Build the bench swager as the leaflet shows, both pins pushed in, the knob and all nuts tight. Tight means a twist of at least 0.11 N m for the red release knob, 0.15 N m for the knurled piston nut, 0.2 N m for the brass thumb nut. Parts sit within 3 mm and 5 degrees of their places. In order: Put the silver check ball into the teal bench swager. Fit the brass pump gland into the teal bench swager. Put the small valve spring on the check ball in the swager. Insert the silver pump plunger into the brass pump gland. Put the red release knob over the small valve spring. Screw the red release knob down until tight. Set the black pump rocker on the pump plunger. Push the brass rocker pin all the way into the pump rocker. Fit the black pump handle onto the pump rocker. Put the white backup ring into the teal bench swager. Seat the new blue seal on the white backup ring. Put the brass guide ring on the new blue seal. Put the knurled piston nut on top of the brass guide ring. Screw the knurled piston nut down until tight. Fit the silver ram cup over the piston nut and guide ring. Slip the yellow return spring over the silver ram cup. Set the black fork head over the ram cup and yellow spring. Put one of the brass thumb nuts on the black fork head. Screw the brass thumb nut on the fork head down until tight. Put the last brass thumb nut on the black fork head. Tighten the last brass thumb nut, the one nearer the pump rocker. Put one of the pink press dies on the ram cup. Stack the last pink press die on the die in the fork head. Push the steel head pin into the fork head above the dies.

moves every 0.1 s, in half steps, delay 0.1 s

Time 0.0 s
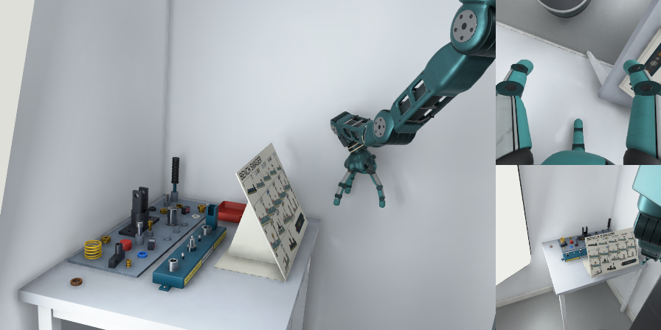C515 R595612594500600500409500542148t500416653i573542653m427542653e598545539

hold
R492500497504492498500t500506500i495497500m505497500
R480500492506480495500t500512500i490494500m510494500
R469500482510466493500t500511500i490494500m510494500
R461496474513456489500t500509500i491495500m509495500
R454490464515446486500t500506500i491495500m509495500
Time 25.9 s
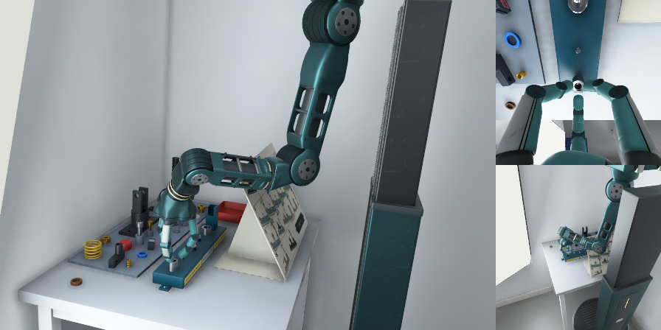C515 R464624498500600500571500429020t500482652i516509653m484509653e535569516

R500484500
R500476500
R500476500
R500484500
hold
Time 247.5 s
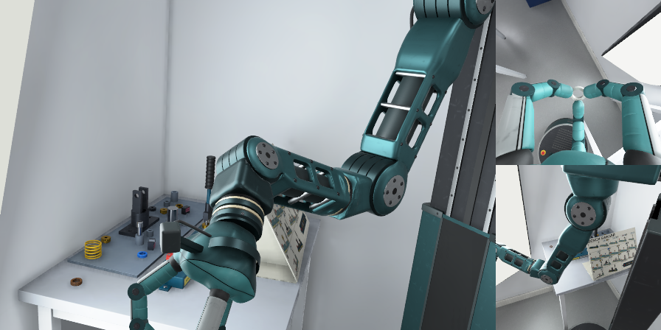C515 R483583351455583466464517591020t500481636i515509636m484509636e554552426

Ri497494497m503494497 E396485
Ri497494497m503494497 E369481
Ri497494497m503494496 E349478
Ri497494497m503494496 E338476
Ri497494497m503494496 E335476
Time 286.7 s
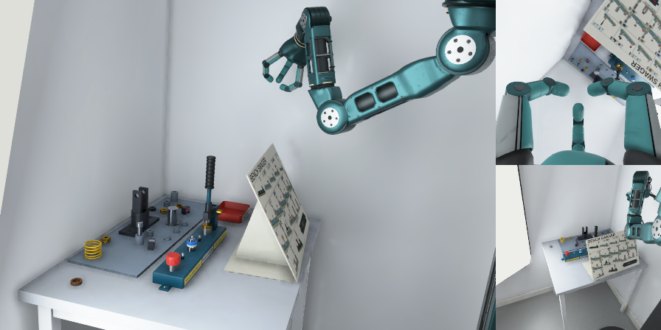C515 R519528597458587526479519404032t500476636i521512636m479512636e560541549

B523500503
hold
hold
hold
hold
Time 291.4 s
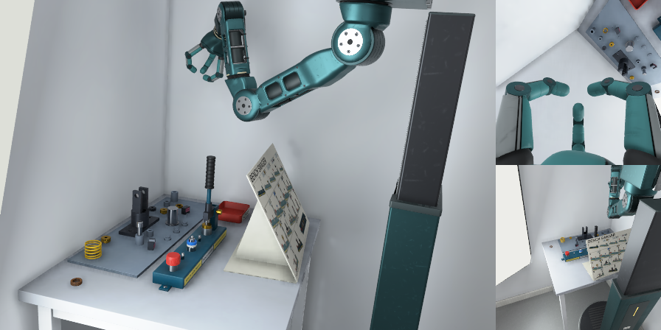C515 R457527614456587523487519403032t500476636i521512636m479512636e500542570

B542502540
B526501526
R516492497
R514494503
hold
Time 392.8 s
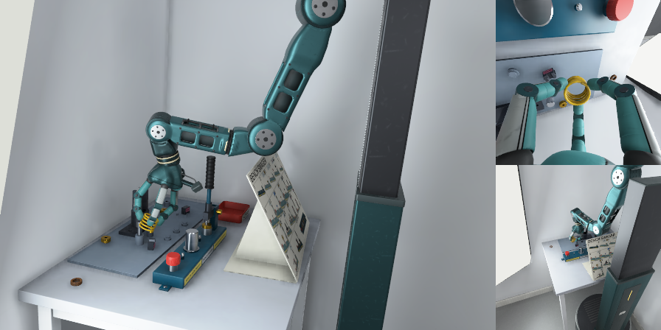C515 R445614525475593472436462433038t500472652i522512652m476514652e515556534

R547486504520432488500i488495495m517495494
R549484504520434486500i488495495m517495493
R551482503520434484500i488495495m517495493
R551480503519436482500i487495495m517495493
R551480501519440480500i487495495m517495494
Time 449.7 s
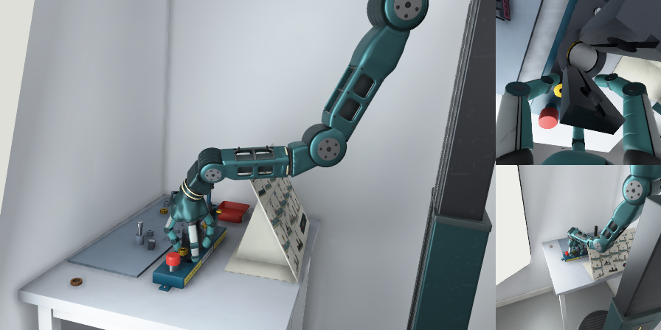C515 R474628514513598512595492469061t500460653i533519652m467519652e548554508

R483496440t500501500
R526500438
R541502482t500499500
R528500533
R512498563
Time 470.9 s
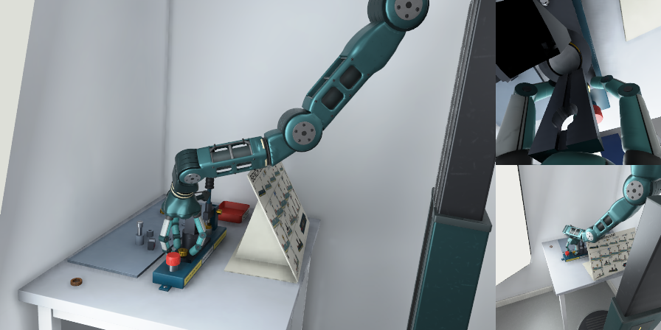C515 R466628513503600498541497409044t500470652i527516653m474515652e533546505

R500478500
R500484500
hold
hold
hold
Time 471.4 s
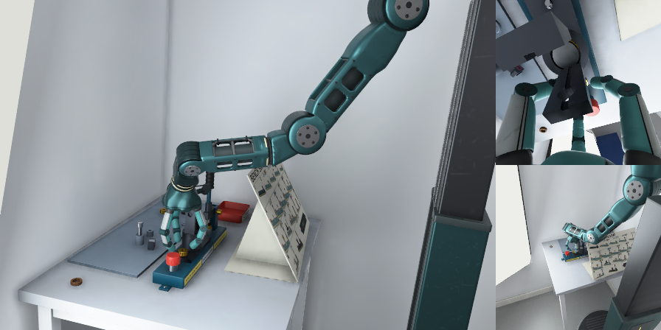C515 R466624512503600498541497409044t500470652i527515653m474515652e535547506

R487486499497506505500
R474470497496514507500
R461458495495522512500
R457454494495526512500
R463458494495522512500
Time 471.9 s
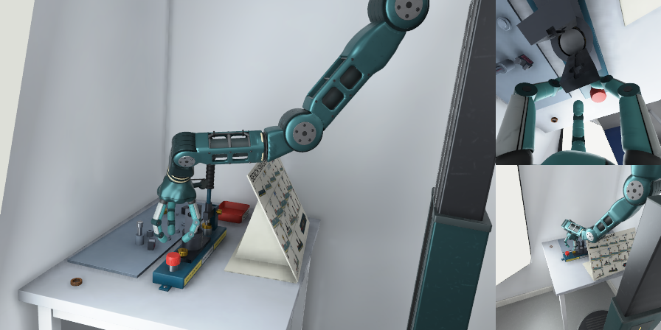C515 R460617512496600495531496405044t500470652i527515653m474515652e533545506

R472466496495518510500
R485480498
hold
hold
R500502500
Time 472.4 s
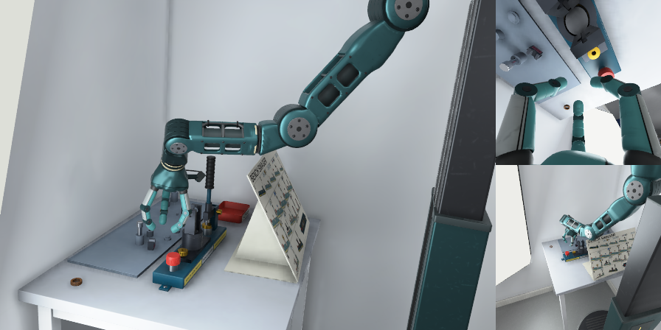C515 R455611511490599493521495402044t500470652i527515653m474515652e529543505

hold
hold
B501500499
B508500489
B520500472
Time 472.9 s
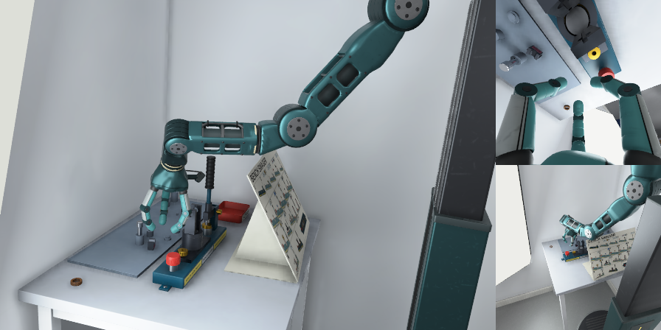C515 R455611511490599493521495402044t500470652i527515653m474515652e529543505

R497502505 B532499453
R492506509499502498500 B537498444
B535498447
B526499463
B513500484
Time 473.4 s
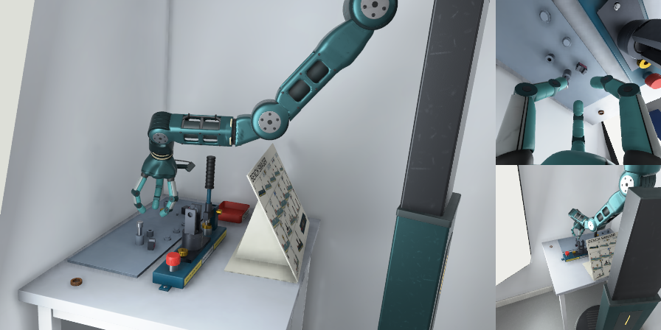C515 R442612542490599494504495400044t500470652i527515653m474515652e517543522

R510490489 B507500507
B510500529
R500496491501498502500 B518501548
B524501560
R487510505 B528501565
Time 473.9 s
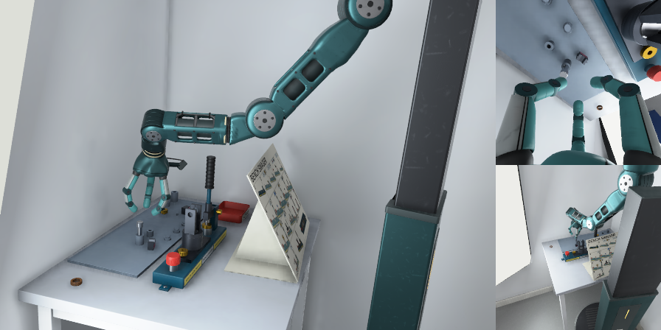C515 R437610532489599494513495401044t500470652i527515653m474515652e510543523

B528501563
B525501557
B518501543
B510500525
hold
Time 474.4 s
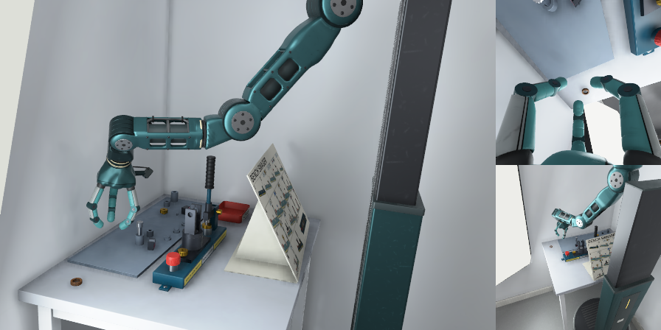C515 R423612509491599492532495405044t500470652i527515653m474515652e498543513

R503498506
hold
hold
hold
hold
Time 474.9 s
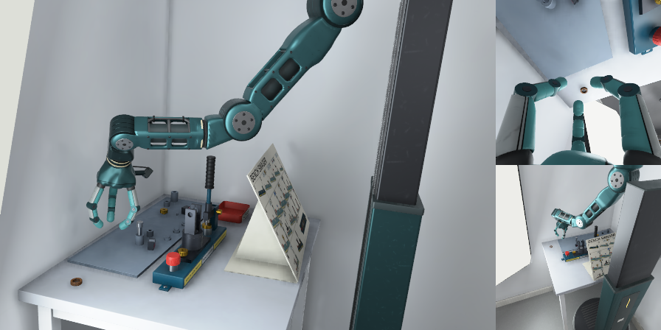C515 R423611509491599491532495405044t500470652i527515653m474515652e497543512

R503502520502498498500
R507504543502494498500t500506498i492495497m507496498
R512506569501490496500t500501500i498499500m501499500
R514506585501488496500t500503499i495497498m504498499
R517508605503486493500t500511497i487492495m513492495
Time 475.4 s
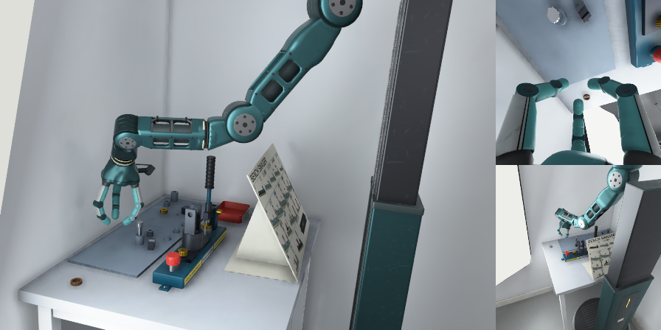C515 R425612519494599492536495407037t500473651i523513651m477513651e499545516

R517510617503484493500t500501500i498499500m502499500
R521510624503482493500t500506498i492495497m508495497
R523510626503482493500t500493503i508505504m492504504
R523510628505482493500t500495502i507504503
R523510628505482495500m493504503
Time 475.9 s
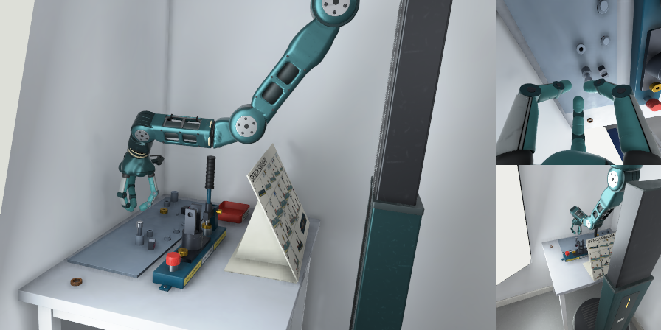C515 R430615550501600494550494413027t500476651i518510651m481511651e503548528

R523508628506482497500
R525510626506482497500
R525508624508482497500
R524508618508482497500
R522506606506484497500
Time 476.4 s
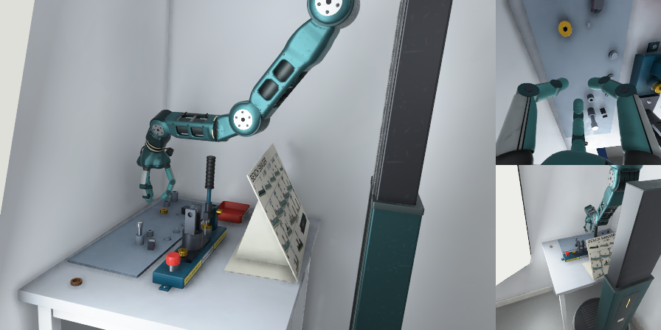C515 R436617582505600499563496422037t500473652i523513653m477513653e504546542

R519504590506488499500
R515504568504490499500
R512504549504492499500
R507500527
R502500510
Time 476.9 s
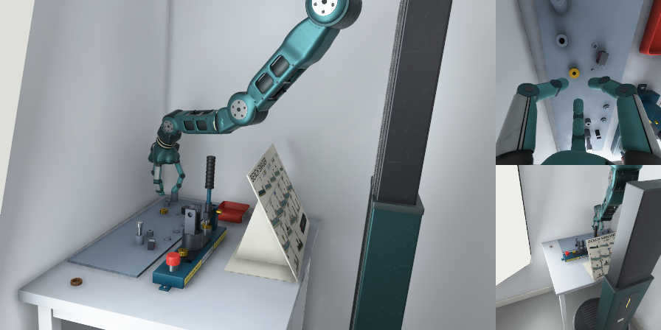C515 R441618602506600503570498429037t500473652i523513653m477513653e502541552

hold
hold
hold
R500510500e502512500
R500526500e502528500
R500542500e502542500
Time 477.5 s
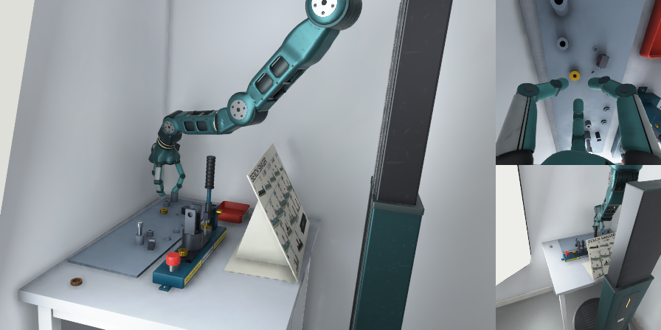C515 R441620602506600503570498429037t500473652i523513653m477513653e502542553

R500544500e502546500
R500538500e502540500
R500520500e502524500
hold
hold
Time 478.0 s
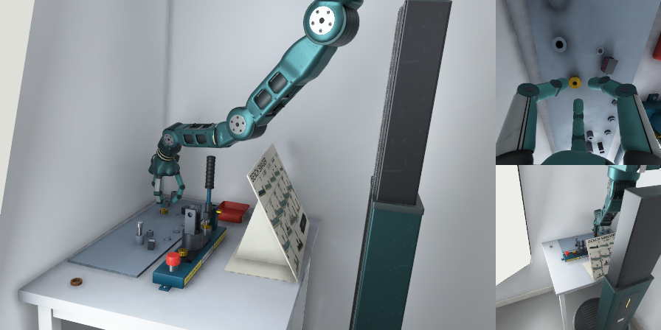C515 R441628602506600503570498429037t500473652i523513653m477513653e502551553

hold
hold
R496494501493500507500
R494490503486500514500
R497496505484500515500
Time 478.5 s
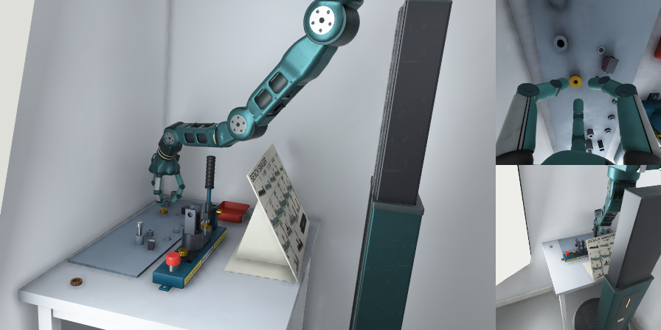C515 R440627602503600500570498429037t500473652i523513653m477513653e503551553

R499508504490500512500
hold
hold
R498500498
hold
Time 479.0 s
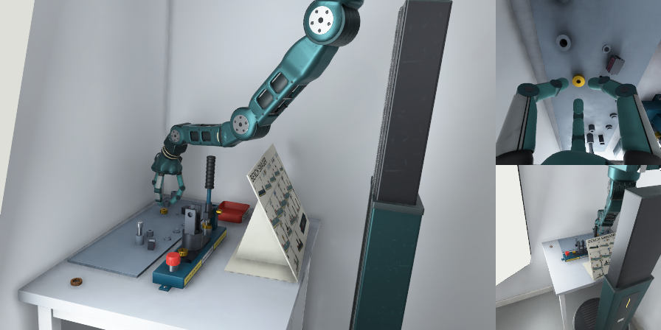C515 R440628603496600494570499429037t500473652i523513653m477513653e505552555

R500502500
R500512500
R498524500498500500500
R498530500
R498528500
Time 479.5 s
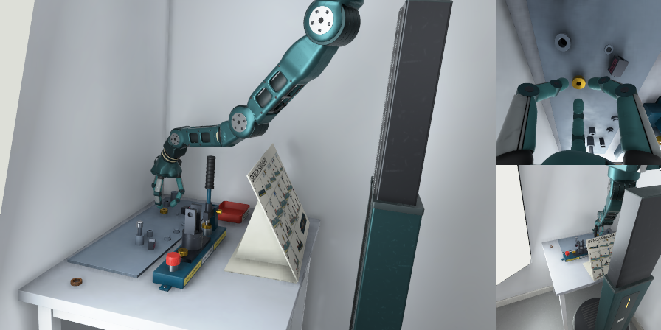C515 R439632603496600494570498429037t500473652i523513653m477513653e504551556

R500524500
R500518500
R502512500
hold
R500500500
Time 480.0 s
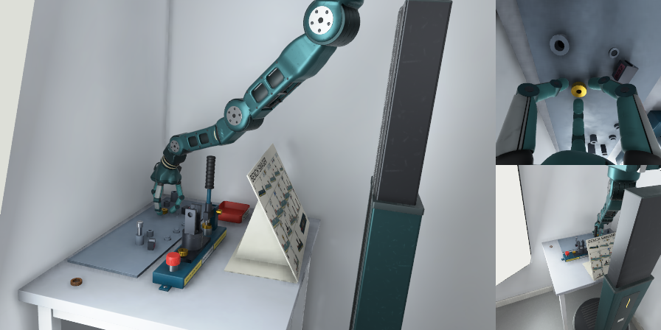C515 R439637603496600493570498429037t500473652i523513653m477513653e500547559

hold
Rt500502500i497498500m503498500
Rt500505500i495497500m505497500
hold
Rt500505500i495497500m505497500
Rt500505500i495497500m505497500
Rt500505500i495497500m505497500
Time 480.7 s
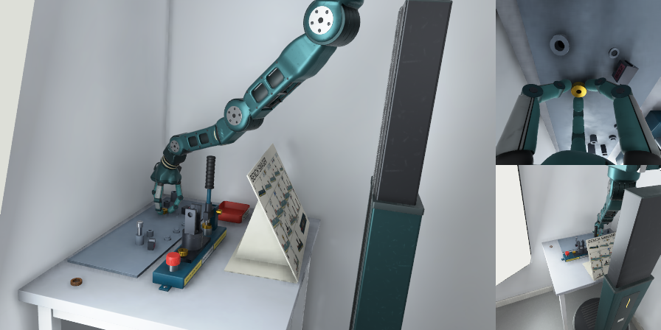C515 R439636603496600494570498429025t500479652i518510653m482510653e500547559

Rt500500501i499500500m505497500
Rt500504498i494496497m505497497
Rt500510495i486492492m513493492
Rt500512494i484491491m515492491
R500498500
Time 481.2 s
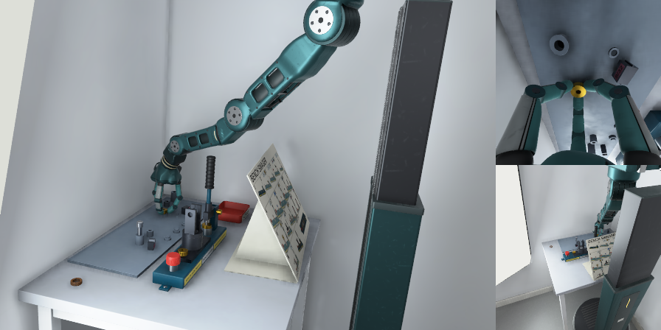C515 R439636603496600494570498429020t500481652i516509653m485509652e500547559

R500490500
R500480500
R500470500
R500468500
R500478500
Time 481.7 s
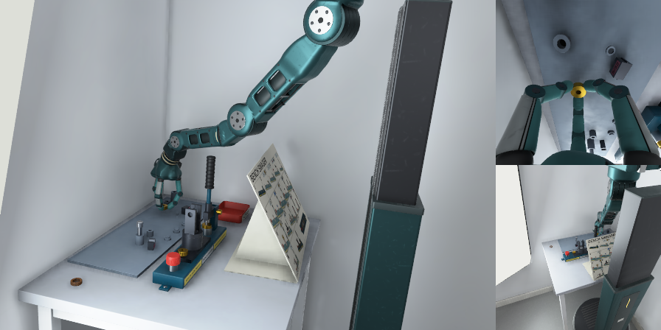C515 R439632603496600494570498429020t500482652i516509652m485509652e503550557

hold
Rt500512495i483490491m516491491
Rt500510495i485491492m514492492
R500498500
R500488500i486492492e500490498
R500472500e500474500
